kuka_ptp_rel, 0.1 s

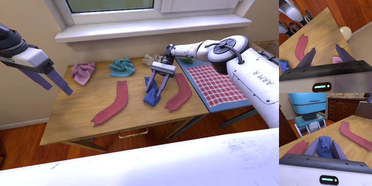R joints 86 14 -138 37 -3 107 -127, 425 -120 854, -73 53 -43, 64 75 -16, 58. L joints 100 60 -87 110 99 -99 28, 421 282 968, 0 0 -100, 39 92 0, 90. Torso joints 319. Base. Head -8 55. Camera 141 -10 1277, 57 -8 -82, -14 -99 0

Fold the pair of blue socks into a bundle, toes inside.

R: PTP_REL {A1 1.20, A2 1.67, A3 2.55, A4 3.58, A5 -3.57, A6 -2.75, A7 1.90}
R: GRIP(70.1)
L: PTP_REL {A1 -0.48, A2 0.21, A3 -0.24, A4 0.32, A5 -0.44, A6 0.56, A7 0.01}
SET_torso({t1 4.7})
